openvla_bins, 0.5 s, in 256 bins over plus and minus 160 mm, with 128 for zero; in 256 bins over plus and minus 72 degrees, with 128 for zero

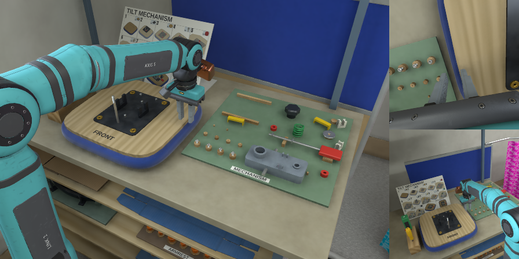R -27 -41 1091, 0 78 63, -87 -31 39, 27. Base. Camera 739, -1 -78 -63

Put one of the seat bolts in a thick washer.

145 154 119 128 128 128 61 128 128 128
